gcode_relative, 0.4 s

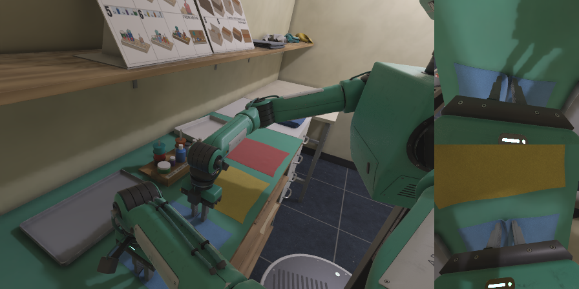R 554 152 14, 0 0 -100, -96 29 0, 24. L 618 362 14, 0 0 -100, 96 -28 0, 22. Base. Camera 421 657 546, 18 -86 -48, -96 -25 10

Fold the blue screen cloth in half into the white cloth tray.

T1 G91 G1 X0.4 Y0.0 Z-0.9 A0.0 B0.3 C0.0 S18.6
T2 G91 G1 X0.1 Y-0.1 Z1.1 A0.1 B0.3 C0.0 S16.6
